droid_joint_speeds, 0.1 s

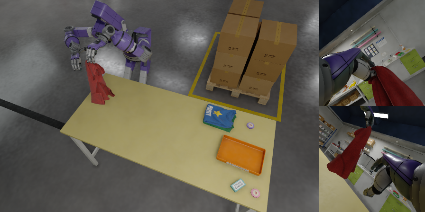R joints 95 82 -61 134 44 -22 48, 504 -160 342, 58 40 -71, 58 41 71, 69, tips 15 5 124, 21 89 125, 4 89 125, -12 89 122. L joints 133 31 -54 89 46 -82 42, 626 120 602, 64 -6 -77, -76 7 -64, 0, tips 19 -43 122, 24 -59 126, 3 -56 125, -12 -51 122. Torso joints 421. Base. Camera 1372 909 1432, -54 -25 -80, -36 93 -5

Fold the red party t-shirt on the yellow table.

[0.00, 0.00, 0.00, 0.00, 0.00, 0.00, 0.00, 0.28, 0.000, 0.000, 0.000, 0.000, 0.000, 0.000, 0.000, 0.000, 0.000, 0.000, 0.000, 0.000, 0.00, 0.00, 0.00, 0.00, 0.00, 0.00, 0.00, 1.00, 0.000, 0.000, 0.000, 0.000, 0.000, 0.000, 0.000, 0.000, 0.000, 0.000, 0.000, 0.000, 0.000, 0.000, 0.000, 0.00]
